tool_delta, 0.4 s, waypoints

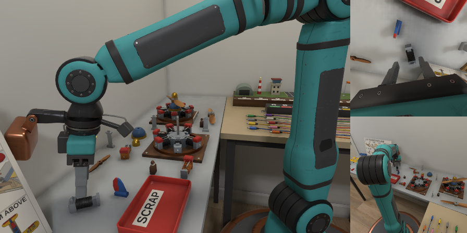R -210 281 398, -17 98 -5, 30 0 -96, 52. Camera 341, -1 32 95, 100 3 0

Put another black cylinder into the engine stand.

R509499540500500499500
